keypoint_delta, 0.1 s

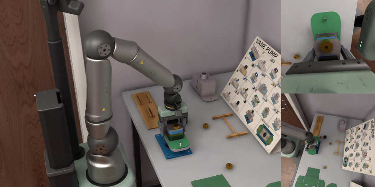R 82 1059 1364, 0 100 0, -96 0 -27, 79. Base. Camera 1993, -3 54 84, 100 5 0

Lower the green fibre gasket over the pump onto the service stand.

R500501500519500505481500495 B500500500
